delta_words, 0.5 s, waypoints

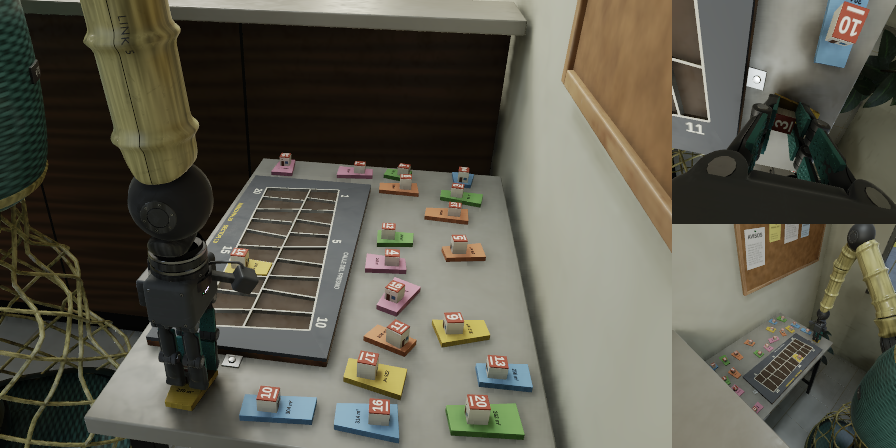R -172 510 547, -1 100 0, -19 0 -98, 23. Base. Camera 541, 1 49 87, 100 -1 0

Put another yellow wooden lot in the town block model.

R up 12 away 1 tipaway 0 close 23 B500500500
